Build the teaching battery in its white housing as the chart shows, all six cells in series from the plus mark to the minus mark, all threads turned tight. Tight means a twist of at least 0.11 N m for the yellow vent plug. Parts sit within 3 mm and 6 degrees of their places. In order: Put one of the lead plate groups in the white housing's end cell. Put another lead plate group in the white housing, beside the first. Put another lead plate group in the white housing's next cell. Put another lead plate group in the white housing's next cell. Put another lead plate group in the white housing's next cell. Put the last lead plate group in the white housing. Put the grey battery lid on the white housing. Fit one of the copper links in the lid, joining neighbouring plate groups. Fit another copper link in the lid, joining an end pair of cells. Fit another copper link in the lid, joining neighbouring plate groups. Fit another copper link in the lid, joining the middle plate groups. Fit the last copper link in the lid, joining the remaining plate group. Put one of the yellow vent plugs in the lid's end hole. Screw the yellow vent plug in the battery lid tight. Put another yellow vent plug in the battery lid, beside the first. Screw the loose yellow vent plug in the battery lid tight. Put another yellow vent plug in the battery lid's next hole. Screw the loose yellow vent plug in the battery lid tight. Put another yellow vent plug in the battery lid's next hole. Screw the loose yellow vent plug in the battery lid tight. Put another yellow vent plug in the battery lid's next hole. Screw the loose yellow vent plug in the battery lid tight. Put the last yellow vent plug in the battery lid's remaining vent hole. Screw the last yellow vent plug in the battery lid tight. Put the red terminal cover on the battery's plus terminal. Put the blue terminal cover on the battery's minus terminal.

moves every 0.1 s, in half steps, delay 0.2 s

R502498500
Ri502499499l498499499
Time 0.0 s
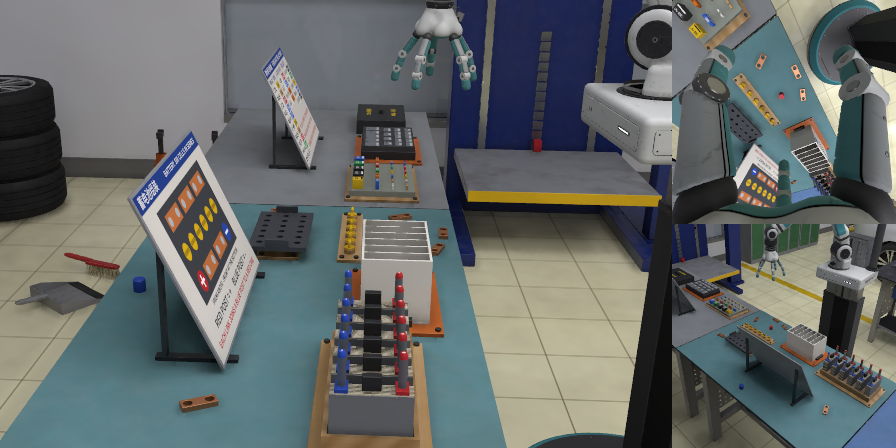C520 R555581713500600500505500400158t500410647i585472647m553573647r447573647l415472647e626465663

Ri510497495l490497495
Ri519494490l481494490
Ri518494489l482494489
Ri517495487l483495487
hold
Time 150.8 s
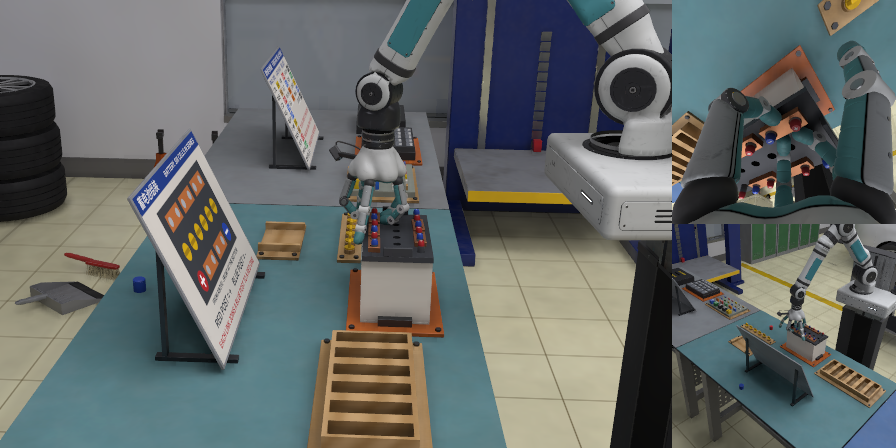C520 R521634628500600500600500497021t500481633i589471645m510515633r489515633l405468643e572487605

R504496500t500498500i502499499m502501500r498502500
R504480500t500495500i503499499m504504500r496504500l498500499
R502462502m503503500r497504500
R498448510t500498500i504499498l498500499
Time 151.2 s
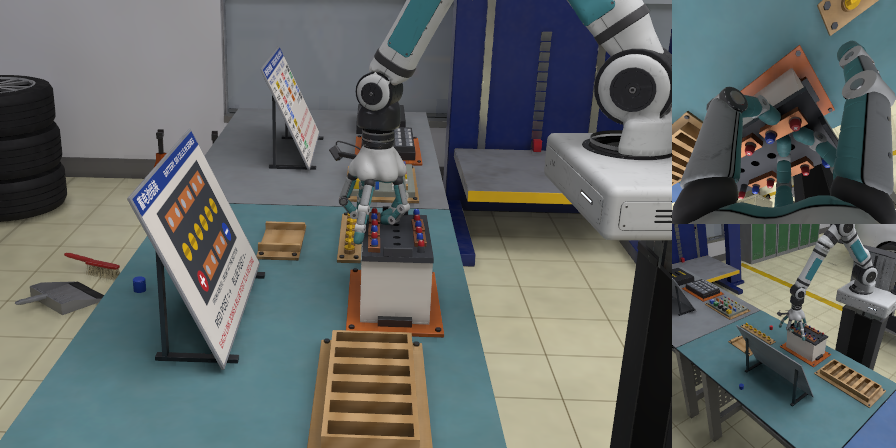C520 R521634628501600500600499497025t500479633i590471644m512516632r488516633l405468642e573486605

R493440524i512496493r500501500l491497493
R489444546i513496492l490497492
R484454560500502500500i513496491l490497492
R486468554i510497492l491498493
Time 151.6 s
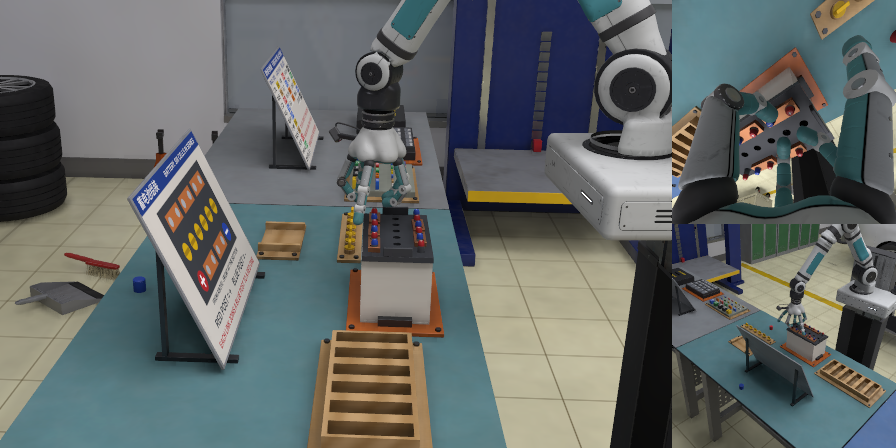C520 R520623632500600500600500497032t500475633i599468640m514519633r486519633l399466639e580482604

R491478538i507497494
R495486520
Ri502499498l499500499
Ri501500499
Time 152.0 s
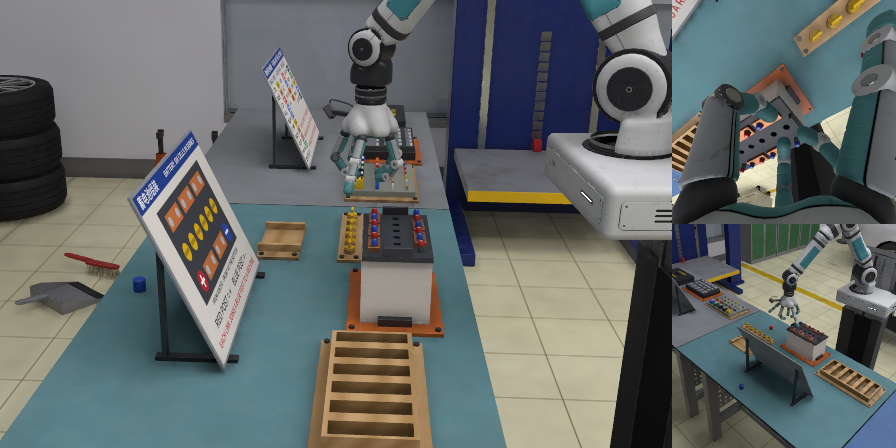C520 R517616642500600500600500496032t500476633i611464631m514519633r486520633l388464630e580483606

hold
Rm500501500l498499498
Rt500493506m504507506r495506506
Rt500476514m516523515r484523515
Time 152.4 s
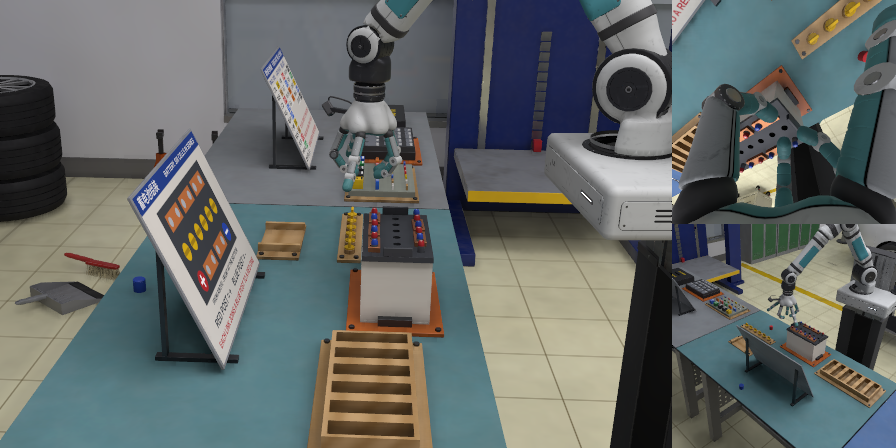C520 R517616643500600500600500496032t500476633i612464630m514519633r486520633l389464631e580483606

Rt500451516m529540516r471540516
Rt500448508m530540508r471541508
Rt500464500m523531499r477531499
Rt500481496m512517496r488517496
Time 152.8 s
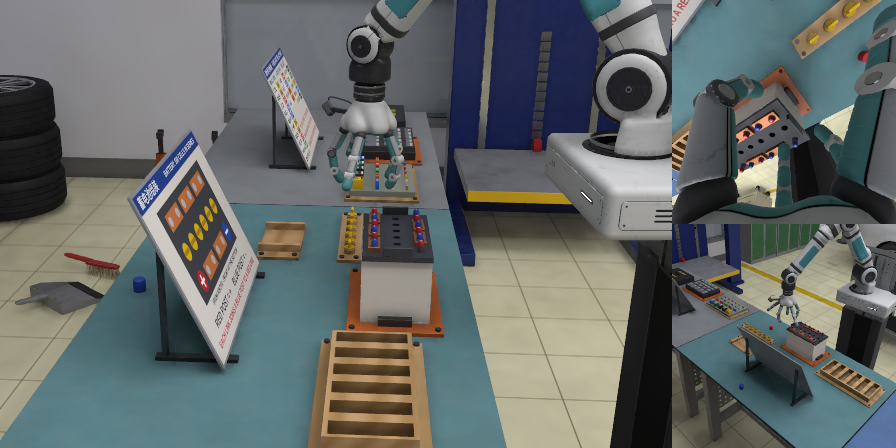C520 R517616643500600500600500496124t500429651i612463629m541556651r459556650l387463629e580483606

hold
hold
hold
R502504504t500510500m498497500r502497500
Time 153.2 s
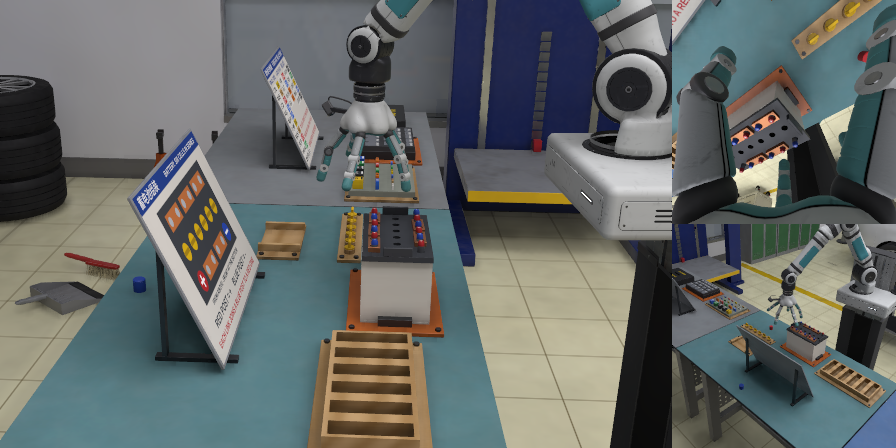C520 R517616643500600500600500496158t500410647i612463629m552572647r448572647l387463629e580483606

R500510506t500513500m496494500r504494500
R498512508t500511500m495492500r505492500
R498512510t500507500m495492500r505492500
R500512508t500506500m494492500r506492500
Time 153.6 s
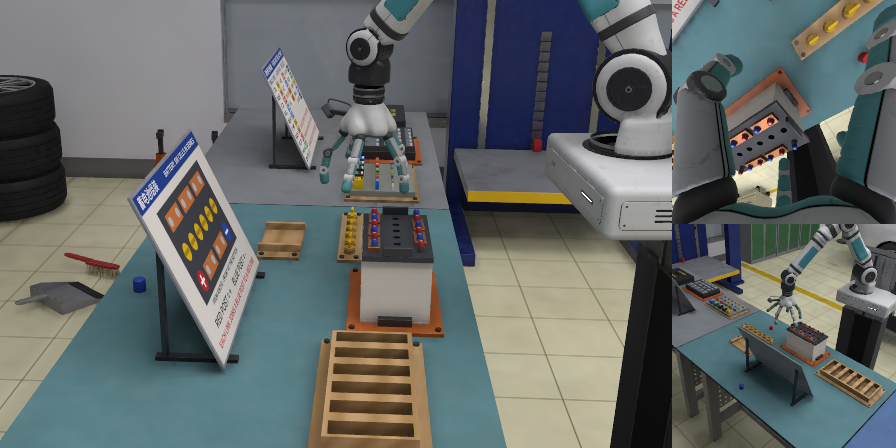C520 R516618644500600500600500496145t500422647i612463629m548566647r452566647l387463629e579484607

R500512508m494492500r506492500
R498512510t500504500m494491500r506491500
R498514510t500505500m494491500r506491500
R498518512t500506500m493491500r507491500
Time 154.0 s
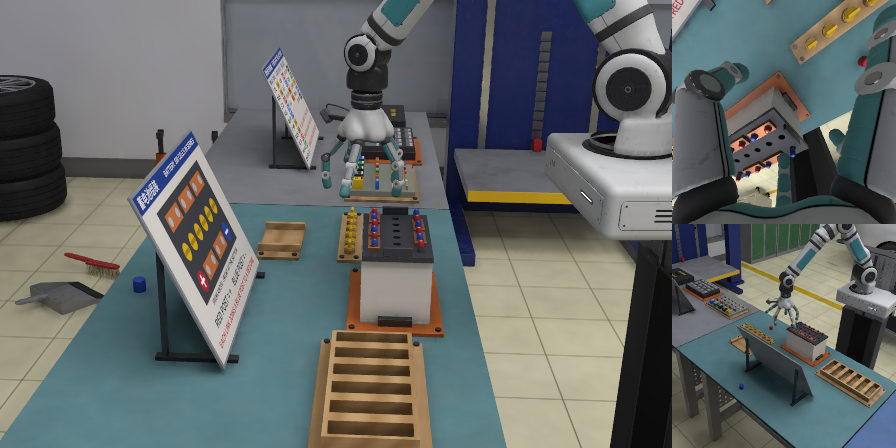C520 R515621646500600500600500496124t500429647i612463629m541556647r459556647l387463629e577486609

R498520514t500507500m493491500r507491500
R498520516t500507500m493491500r507491500
R496520516t500508500m493491500r507491500
R496522514t500508500m493491500r507491500
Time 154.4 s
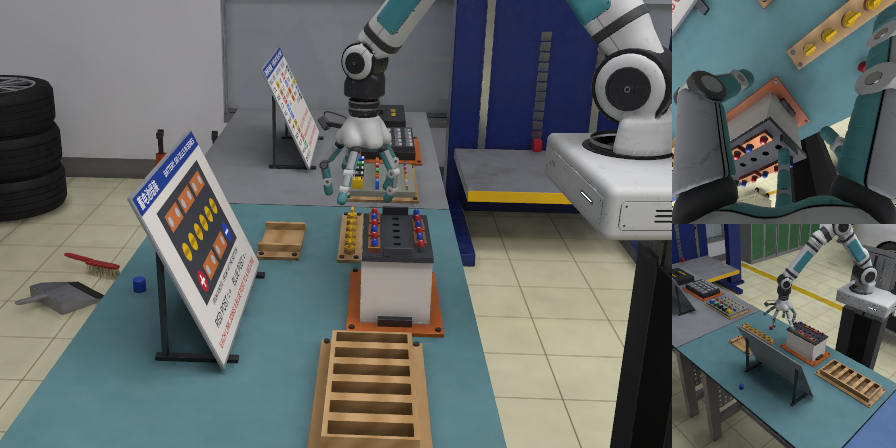C520 R514626649500600500600500496100t500437647i612463629m533545647r467545647l387463629e574489612

R496522514t500508500m493491500r507491500
R496520516t500508500m493491500r507491500
R496520516t500509500m493491500r507491500
R496522516t500510500m493491500r507490500
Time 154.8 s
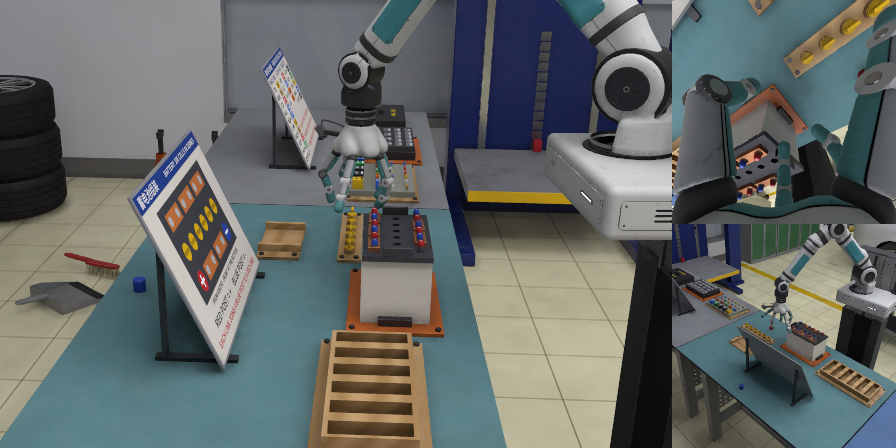C520 R513631652500600500600500496076t500447647i612463629m525534647r475534647l387463629e570492615

R494522516t500511499m493490499r507490499
R496522516t500511499m493490499r507490499
R496522516t500511500m493490500r507491500
R496522514t500511500m494491500r506491500
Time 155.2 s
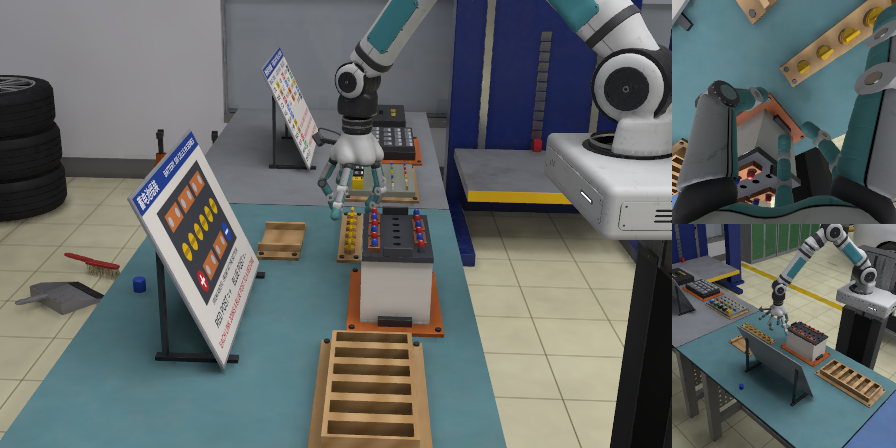C520 R511636656500600500600500496048t500461646i612463629m516523647r484523647l387463629e567497619

R496522514t500511500m497496500r503496500
R496520514t500511500m498497500r502496500
R498520512t500511500m499498500r501498500
R498518514t500505497i499500501m496494497r504494497l501500501
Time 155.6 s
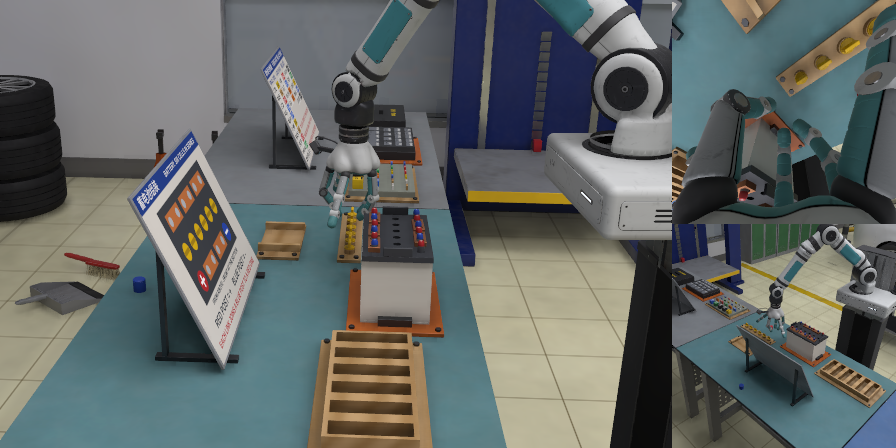C520 R510641659501600500600499496027t500475647i612463629m511516647r489516647l387463629e564501622

R498518514t500501500i500500499m499499500r501499500l501500500
R496518514t500502501
R496518512t500504498i499500501m498497498r502498498l500501500
R498516510t500500501i501500499m501501500r499501500l497499497
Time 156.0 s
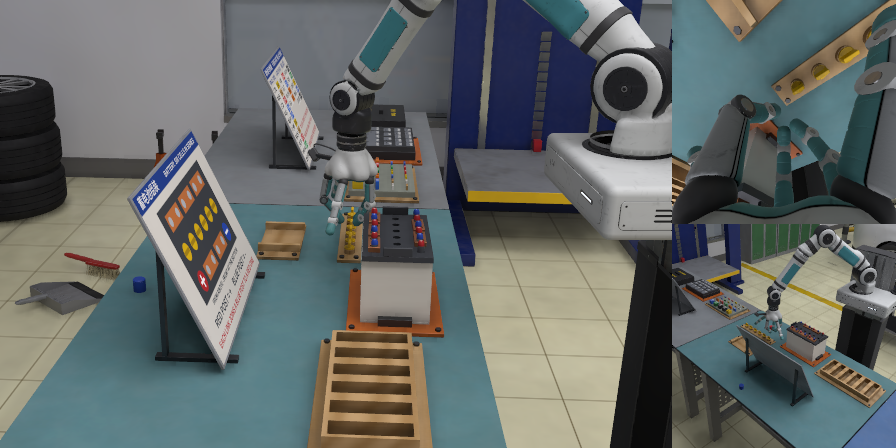C520 R509646662500600500600500496019t500480646i612464630m510513647r490513647l390464632e562505624

R496512510t500501500m500500499r500500499
R498510506t500500501m502502501r498502501
R500508506
R500508506i500500501m501501501l496499496
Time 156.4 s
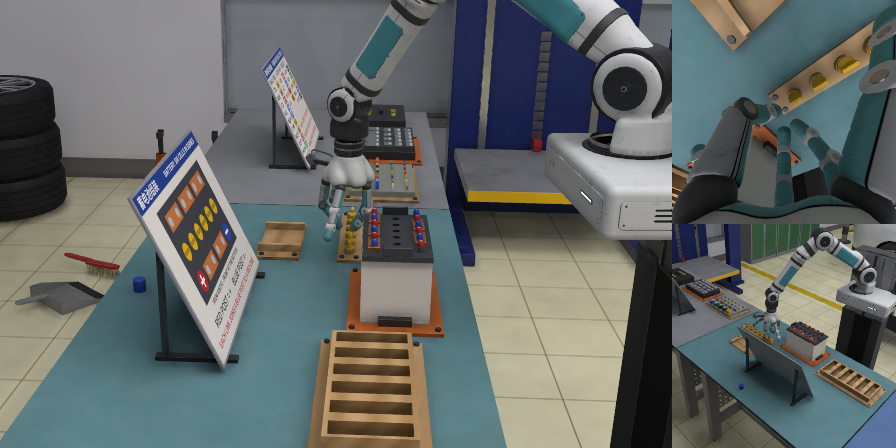C520 R508649664501600500600499496017t500483646i612464629m509513646r491513646l390464632e561508626

R500508506
R500508504i500500501
R498506504
hold
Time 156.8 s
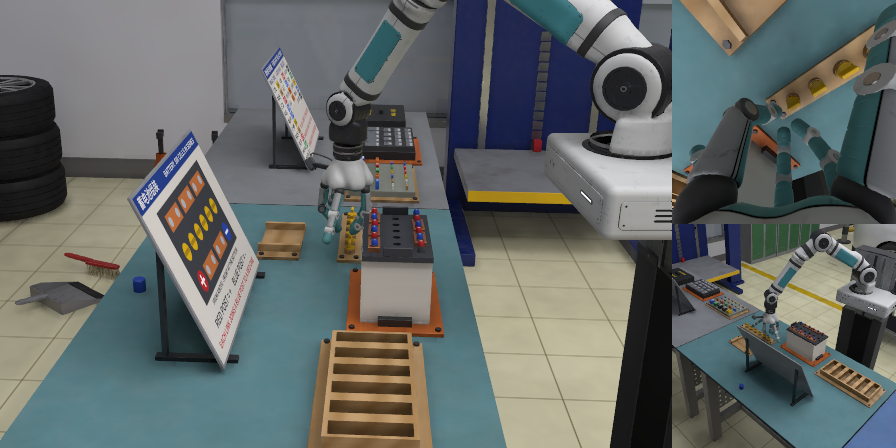C520 R507651666500600500600500496019t500483646i613463629m510514647r490514646l389464631e560510627

R502500500i501499499
Ri502499498
hold
R502500502i501500499
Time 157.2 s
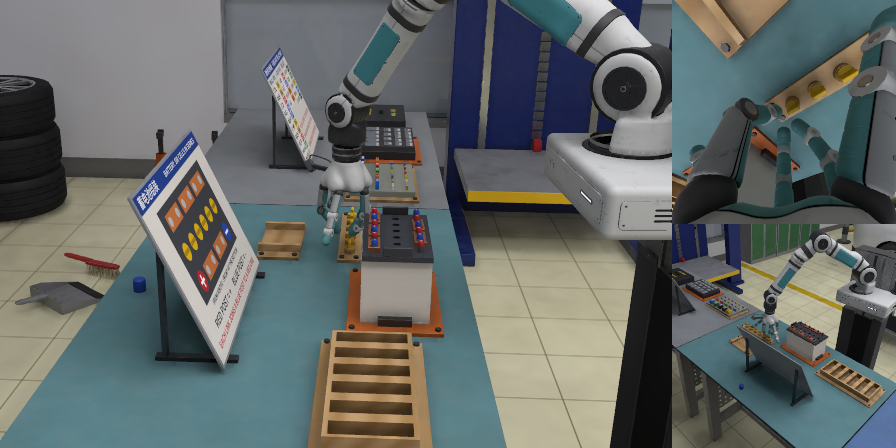C520 R507652666500600500600500496019t500483646i612463630m510514647r490514646l389464631e560511628

R508512508500502500500
R516526514
R514532512
R506530506
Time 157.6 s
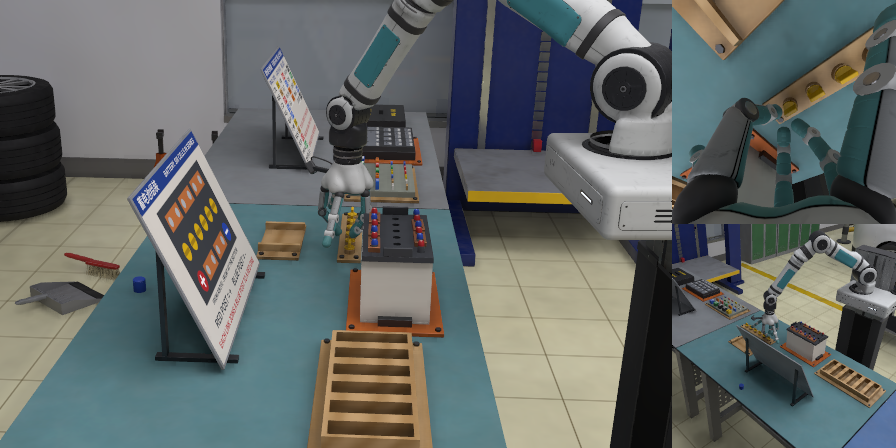C520 R508655668501600500600499496019t500483646i613463629m510514647r490514646l389464631e559513630

R502518500
hold
hold
hold
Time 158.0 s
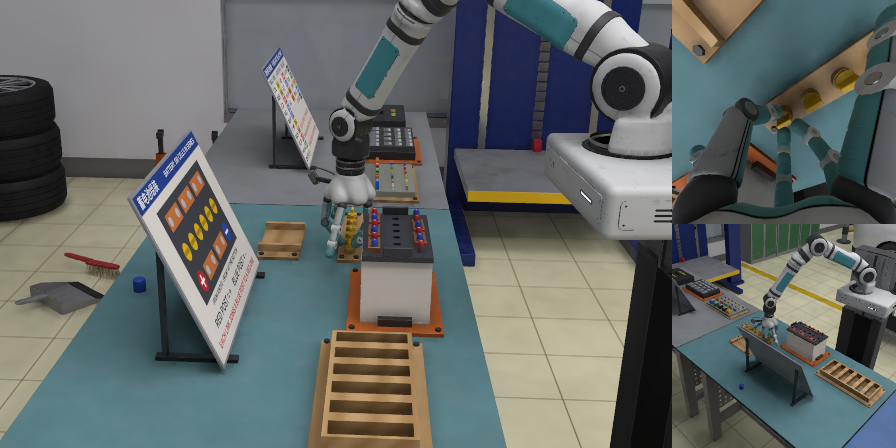C520 R509659669500600500600500496019t500483646i613463629m510514647r490514646l389464631e558516631

hold
hold
R502498498
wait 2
Rt500509501i502499498m496495500r504495500l495499495
Rt500513497m494492496r506492497
Rt500516494i502499498m493491495r506491496l495498495
Rt500515492i502499497m493490494r507490494l495498495
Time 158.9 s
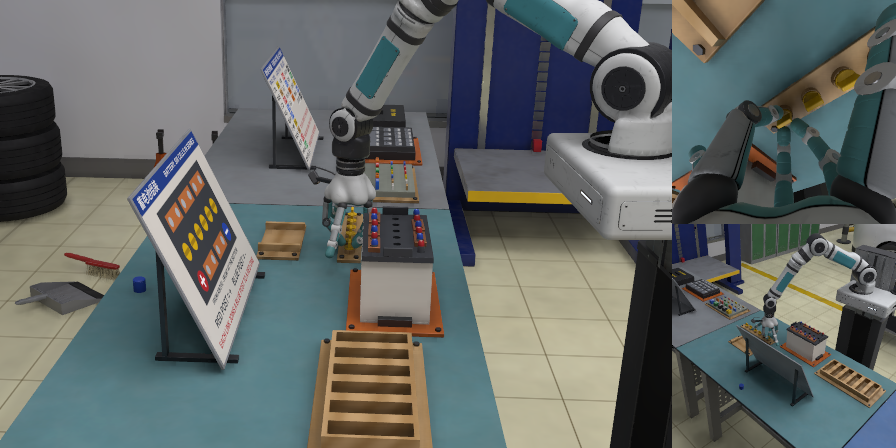C520 R509659669500600500600500496008t500490646i615463627m508510646r492510646l388464630e558516631

Rt500520488m492490493r508489492
Ri503499497m492489492l497499497
Ri505499495
Rm493488491r508488491
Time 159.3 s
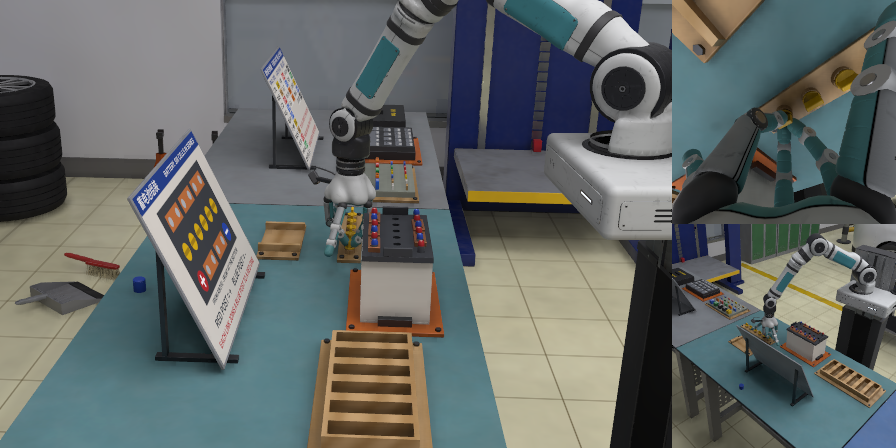C520 R509659669500600500600500496004t500494646i614463628m506510646r493510646l383462625e558516631

Ri502500498
Rr507488491
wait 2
R504472498
R506442492
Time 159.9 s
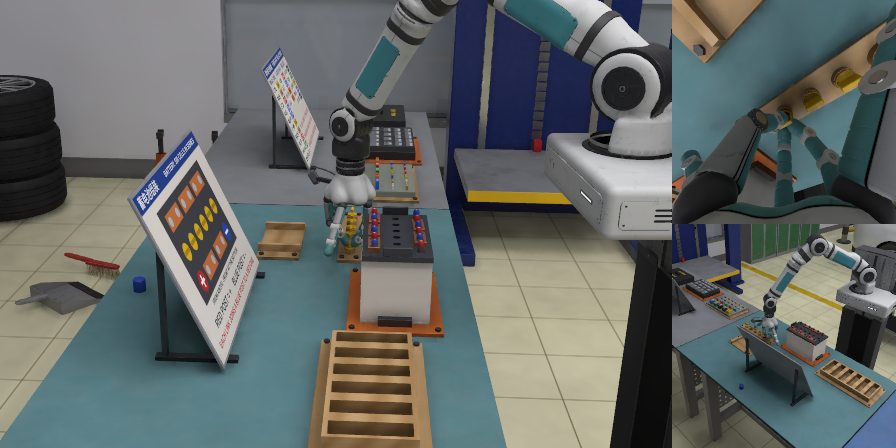C520 R509659669500600500600500496004t500494646i618462623m506510645r493510645l383462625e558516631

R515416476
R523404459
R532400447
R536400441500496500500
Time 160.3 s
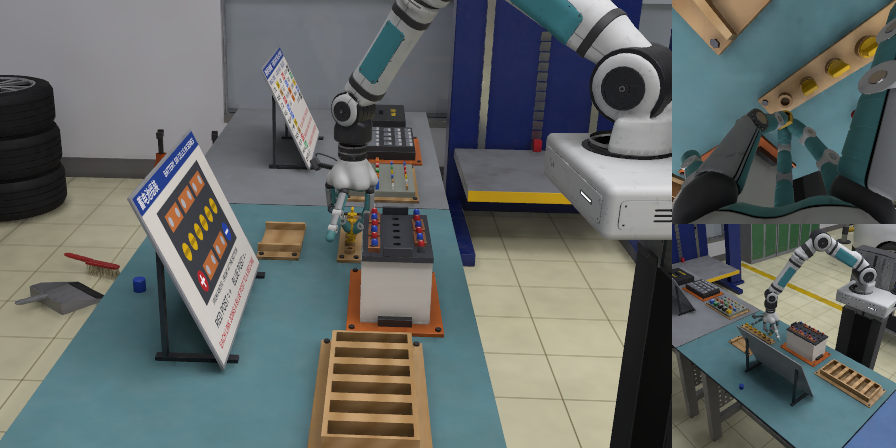C520 R511646666500600500600500495004t500494646i618462624m506510645r493510645l383462625e565503625

R538400439498482500500
R536404439498464498500
R532422447500434498500
R525444457500408498500
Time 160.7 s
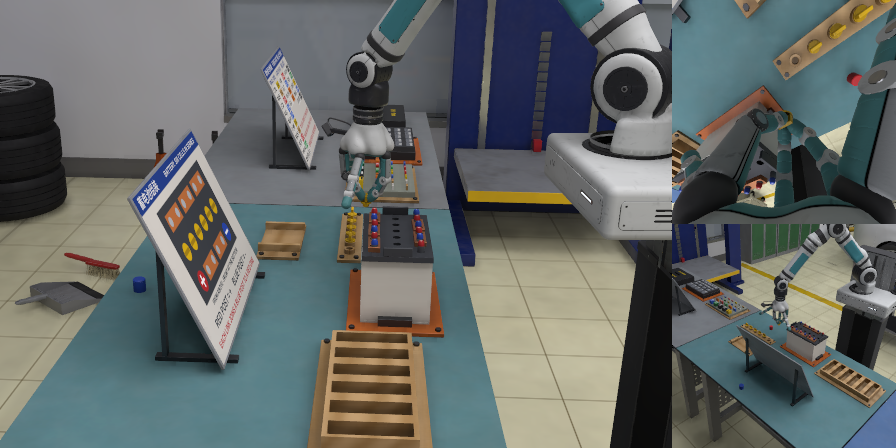C520 R518625653500600500600500505004t500494646i618462624m506510645r493510645l383462625e578486612

R519470471498398498500
R513486482498396498500
R508496488498396500500
R508498488498396500500
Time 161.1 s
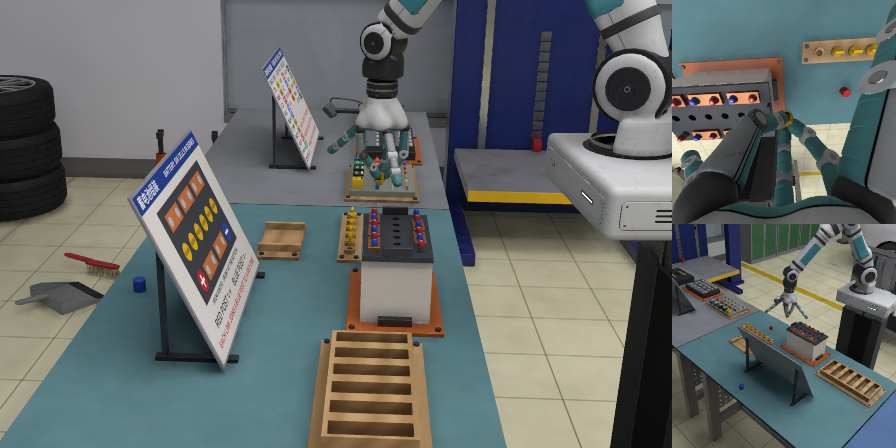C520 R523615644500600501575500567004t500494646i618462624m506510645r493510645l383462625e585480606

R508500488500396500500
R508498488500396500500
R508498490500396500500
R508498490500396500500
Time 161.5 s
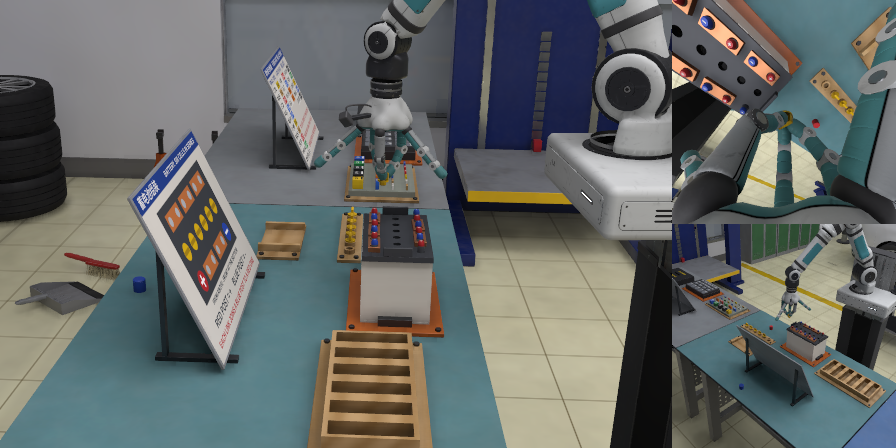C520 R525614642500600500505500600004t500494646i618462624m506510645r493510645l383462625e586479604

R508498488500396500500
R508498488500396500500
R508500490500396500500
R508500490500396500500
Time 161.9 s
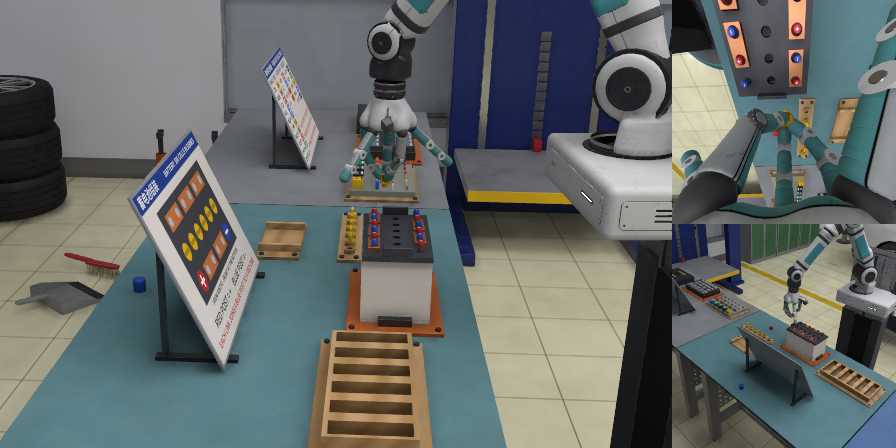C520 R526614639500600500432500574004t500494646i618462624m506510645r493510645l383462625e588478603

R508498488500396500500
R508498488500394500500
R508498488500394500500
R508498488500396500500
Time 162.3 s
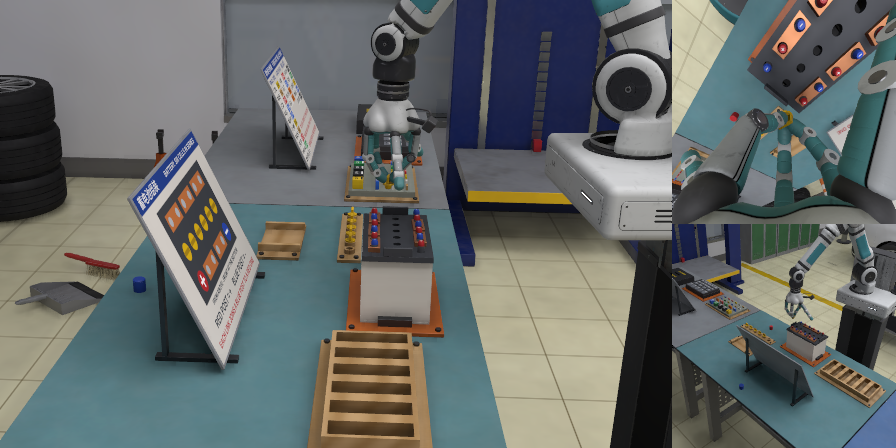C520 R527614637500600500400500503004t500494646i618462624m506510645r493510645l383462625e589478602

R508498490500396500500
R508500490500396500500
R508500488500396500500
R508502488500398500500
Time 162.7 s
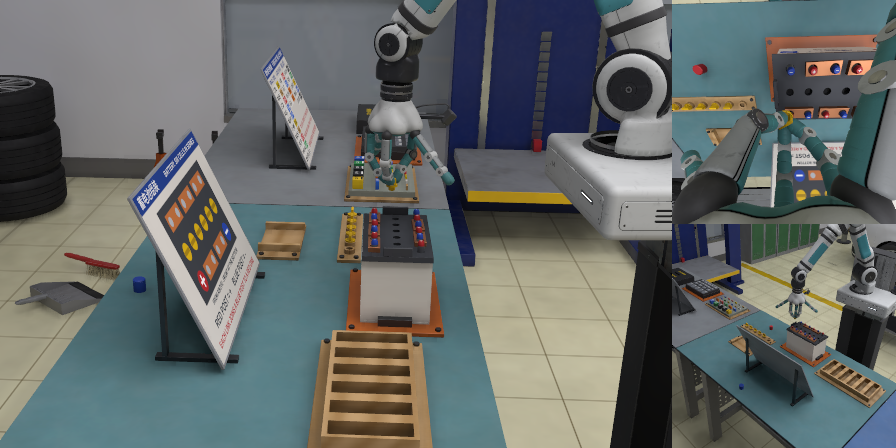C520 R529614635500600500428499431004t500494646i618462624m506510645r493510645l383462625e590477601

R508522492500418500500
R506544494500442500500
R504552498500468500500
R502544500
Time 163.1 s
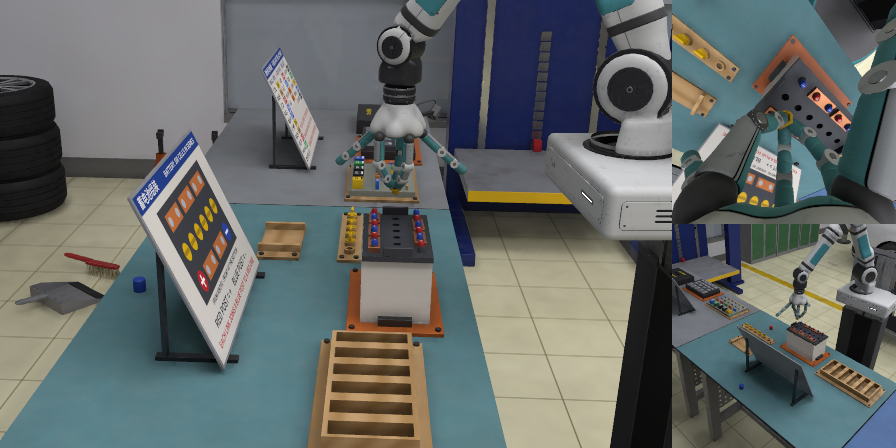C520 R530618633500600499487499401004t500494646i618462624m506510645r493510645l383462625e587478602

R502526500
hold
hold
hold
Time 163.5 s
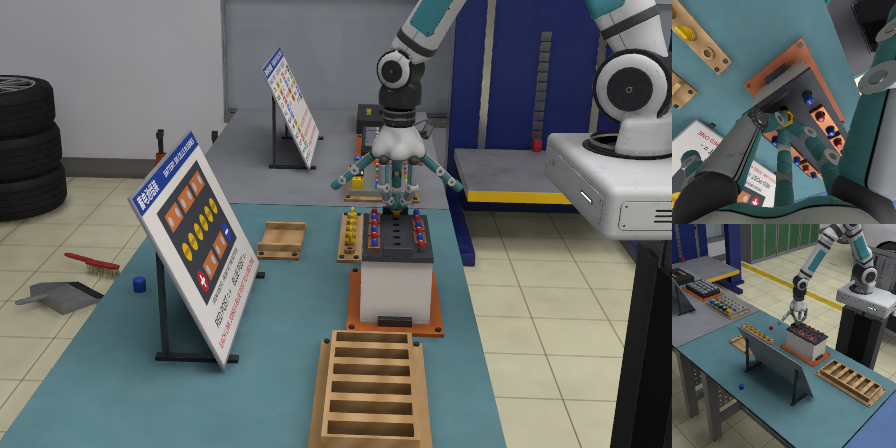C520 R530626632500600499496499400004t500494646i618462624m506510645r493510645l383462625e583481604

R502504502
R500510504
R500512504
R502510500500506500500
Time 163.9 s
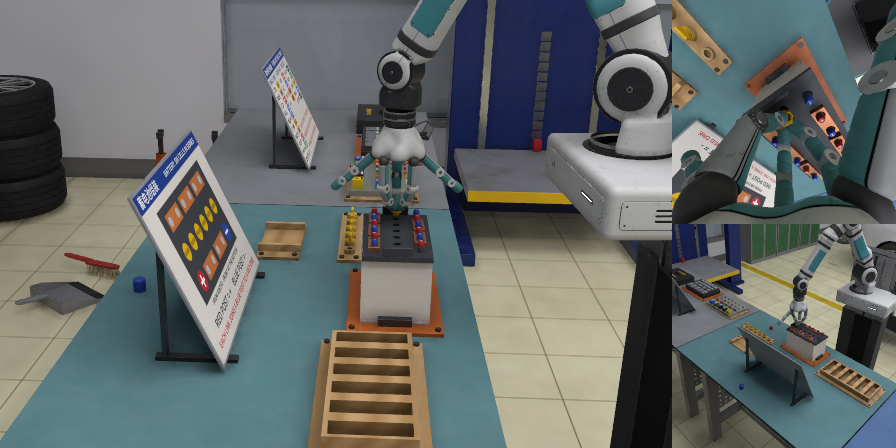C520 R530627633500600499496500400004t500494646i618462624m506510645r493510645l383462625e582481605

R504506498502544500500
R504500498502584500500
R502498498500600502500
R502498498500604502500
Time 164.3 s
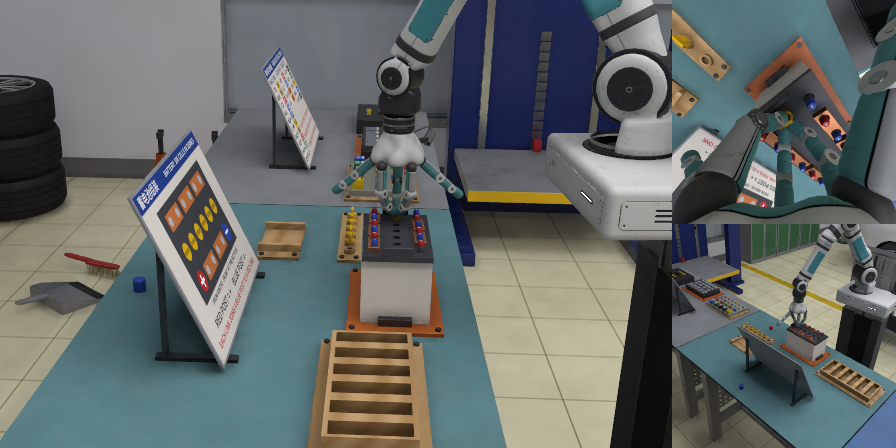C520 R530629633500600500473500404004t500494646i618462624m507510645r494510645l383462625e581482605

R502498498500606500500
R502498500500606500500
R502498500500604500500
R502498498500604500500
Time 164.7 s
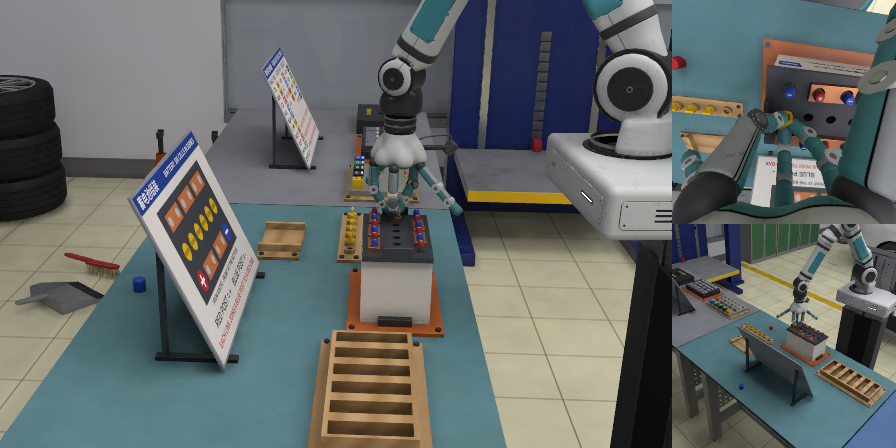C520 R531629633500600500413500451004t500494646i618462624m507510645r494510645l383462625e581482605

R502498498500604502500
R502498500500606502500
R502498500498606500500
R500498500498604500500
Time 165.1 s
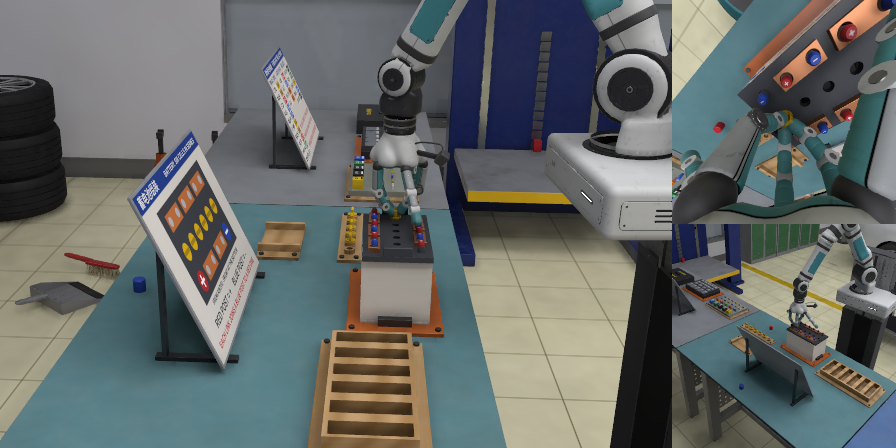C520 R531629632500600501404500528004t500494646i618462624m507510645r494510645l383462625e581482605

R500498500500604500500
R502498500500604500500
R502498500500606502500
R502498500500606502500
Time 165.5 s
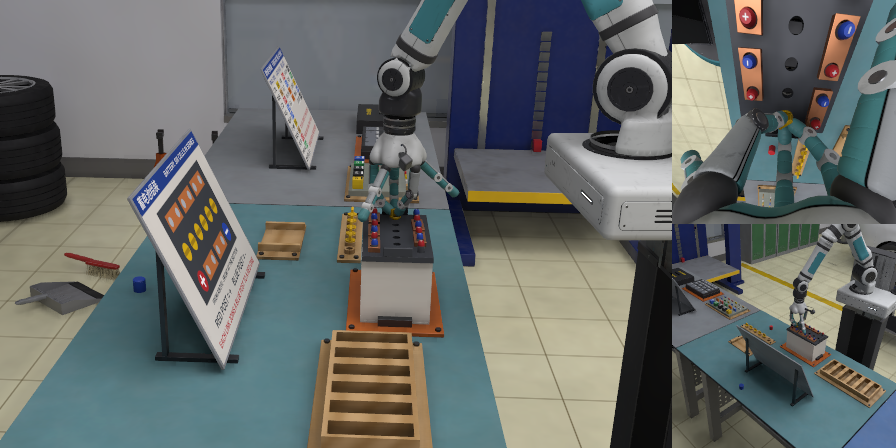C520 R530629632500600500453500588004t500494646i618462624m507510645r494510645l383462625e581482605

R502498500500604500500
R502498500500604500500
R500498500500604500500
R502498500500606500500
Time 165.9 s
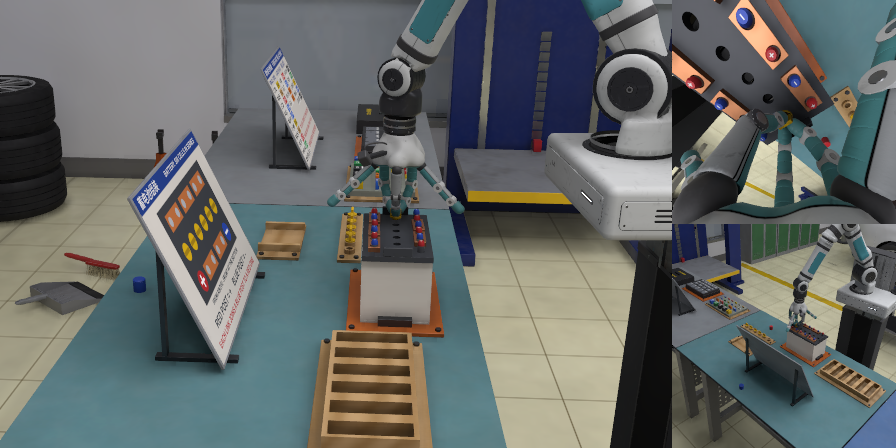C520 R530629632500600500530500595004t500494646i618462624m507510645r494510645l383462625e581482605

R502498502500606500500
R502498502500604500500
R502498500500604500500
R502498500500606500500
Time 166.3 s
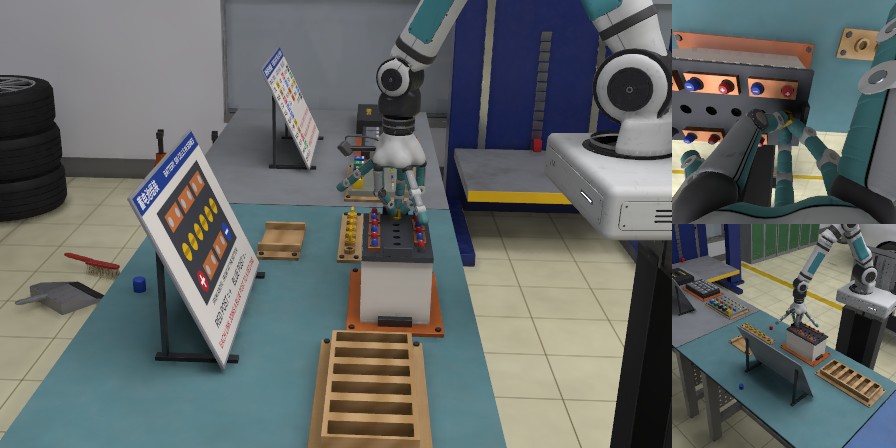C520 R530629632500600500589500545004t500494646i618462624m507510645r494510645l383462625e580482605

R504498500500602500500
R504498500502568500500
R504498500502528500500
hold
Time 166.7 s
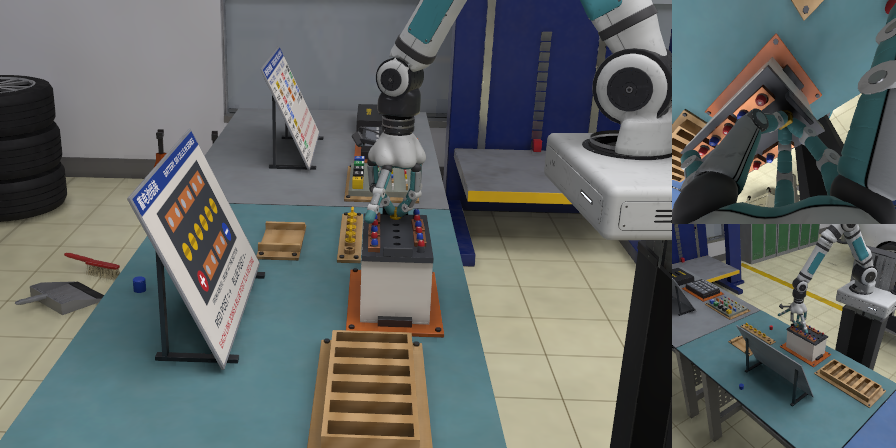C520 R530629632500600500596500472004t500494646i618462624m507510645r494510645l383462625e581482605

hold
Rt500515490m494490493r506489493
R502496498t500507496m497496497r502495497
Rt500499500m500501500r500501500
hold
Rm500500499r499500500
R502496500t500500499m500500499r499500499
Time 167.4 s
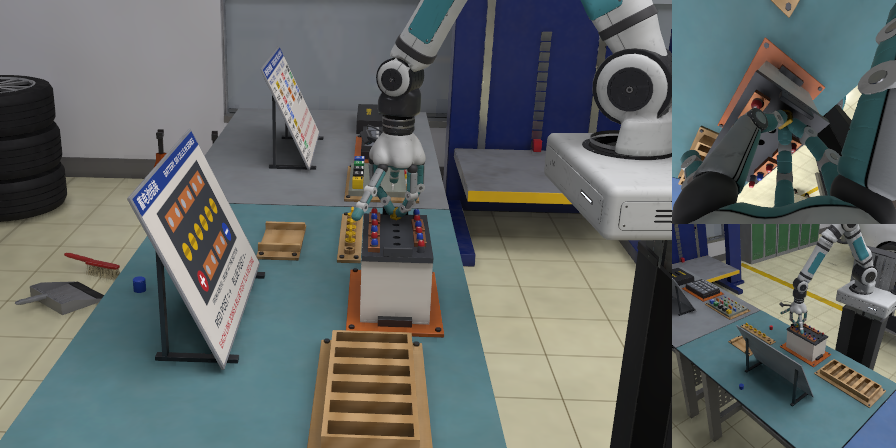C520 R530629632500600500594500466008t500491647i618462624m508512646r493512646l383462625e581482605

R502490500t500499499m501501499r499502499
R502484500500492500500t500494499i499500501m503504500r496505500l501500501
R502482500500456500500t500490500i497501503m503503501r496505501l503501503
R502484500500418500500t500493500i496501504r497502501
R502490500498402500500t500497501i497501503r499500501l503501503
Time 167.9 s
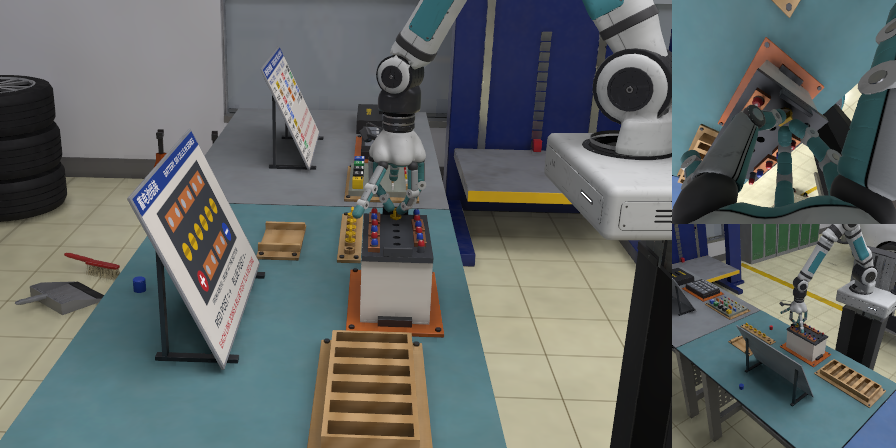C520 R530627632500600500596500473015t500488646i618462624m509514645r491515645l383462625e582481604

R502496502498400500500i498500502m500500501r500498501
R502500502500398500500
R502500500500398500500i499500501r501499500
R502498500500398500500
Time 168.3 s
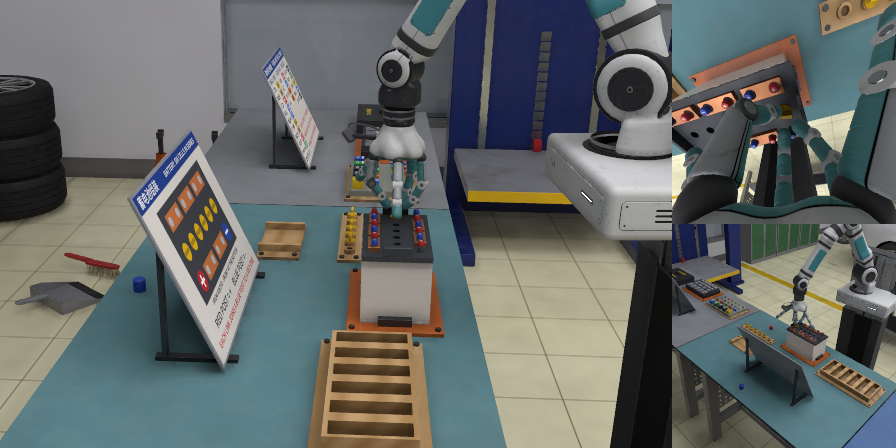C520 R530625632500600500590500544021t500482646i614463628m511515646r489515647l387463628e583481604

R502498500500398500500
R502498500500398500500
R502498500500398500500
R502498500500400500500
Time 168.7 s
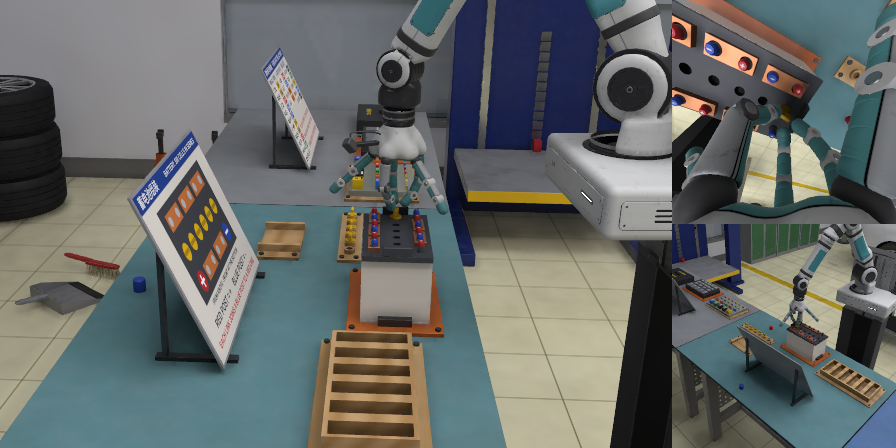C520 R530625632500600500533500594020t500483647i613463628m511515647r489515647l387463629e583480604

R502500500500400500500
R502500500500398500500
R502498500500398500500
R502498500498398500500
